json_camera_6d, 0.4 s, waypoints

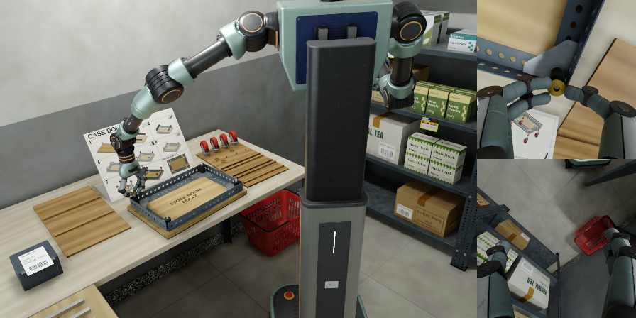R 611 -234 1843, 6 89 46, -100 5 3, 126, tips 0 -75 146, 12 74 147, -12 74 147. L -406 135 1574, 6 89 46, -52 42 -75, 15, tips 0 18 130, 12 -14 131, -12 -14 131. Base. Camera 895, -6 -89 -46
{"right": {"position": [0.611, -0.234, 1.843], "rotation": [-0.007, 0.458, -0.889, -0.998, 0.050, 0.033], "gripper": 0.126, "thumb": [0.000, -0.075, 0.146], "index": [0.012, 0.074, 0.147], "middle": [-0.012, 0.074, 0.147]}, "left": {"position": [-0.406, 0.135, 1.574], "rotation": [0.855, 0.191, -0.482, -0.515, 0.421, -0.747], "gripper": 0.015, "thumb": [0.000, 0.018, 0.130], "index": [0.012, -0.014, 0.131], "middle": [-0.012, -0.014, 0.131]}, "base": [0.000, 0.000, 0.000]}

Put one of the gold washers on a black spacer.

{"right": {"position": [0.611, -0.234, 1.843], "rotation": [-0.007, 0.458, -0.889, -0.998, 0.049, 0.033], "gripper": 0.126, "thumb": [0.000, -0.075, 0.146], "index": [0.012, 0.074, 0.147], "middle": [-0.012, 0.074, 0.147]}, "left": {"position": [-0.406, 0.145, 1.578], "rotation": [0.855, 0.191, -0.482, -0.515, 0.421, -0.747], "gripper": 0.000, "thumb": [0.000, 0.014, 0.128], "index": [0.012, -0.010, 0.129], "middle": [-0.012, -0.011, 0.130]}, "base": [0.000, 0.000, 0.000]}
